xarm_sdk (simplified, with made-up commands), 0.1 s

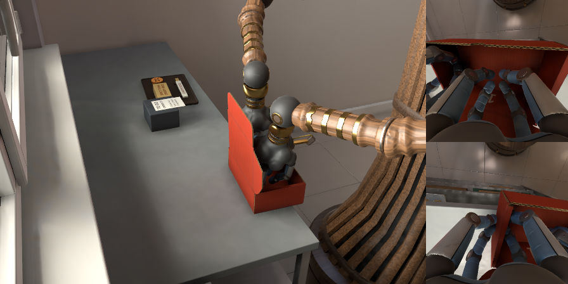R 563 -99 824, 0 7 -100, 62 78 5, 6, tips 0 -11 178, 18 5 175, 3 15 177, -14 -2 171. L 584 40 842, -1 -29 -96, -67 71 -21, 21, tips 0 20 181, 19 -1 180, -1 -21 181, -21 0 181. Base. Camera 1089 982 1675, -28 -78 -56, -94 33 0
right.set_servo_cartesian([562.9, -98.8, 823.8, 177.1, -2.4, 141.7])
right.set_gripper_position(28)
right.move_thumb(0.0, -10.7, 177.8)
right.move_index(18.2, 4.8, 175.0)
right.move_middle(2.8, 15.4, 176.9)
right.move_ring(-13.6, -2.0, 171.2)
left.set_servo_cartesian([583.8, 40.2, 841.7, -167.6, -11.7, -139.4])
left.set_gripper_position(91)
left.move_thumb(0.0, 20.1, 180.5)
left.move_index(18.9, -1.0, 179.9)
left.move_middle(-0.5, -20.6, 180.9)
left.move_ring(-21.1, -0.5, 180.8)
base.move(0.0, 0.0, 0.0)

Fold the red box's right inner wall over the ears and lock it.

right.set_servo_cartesian([576.7, -104.2, 823.4, 176.7, -2.6, 144.2])
right.set_gripper_position(0)
right.move_thumb(0.0, 6.4, 166.6)
right.move_index(7.2, -6.1, 169.1)
right.move_middle(-3.7, -4.6, 164.4)
right.move_ring(-9.6, 2.5, 169.2)
left.set_servo_cartesian([591.6, 15.9, 844.8, -157.8, -20.1, -139.8])
left.set_gripper_position(15)
left.move_thumb(0.0, 11.2, 178.6)
left.move_index(11.2, 0.1, 179.0)
left.move_middle(-0.1, -10.8, 179.0)
left.move_ring(-12.0, -0.5, 179.2)
base.move(-0.2, 0.0, 0.0)
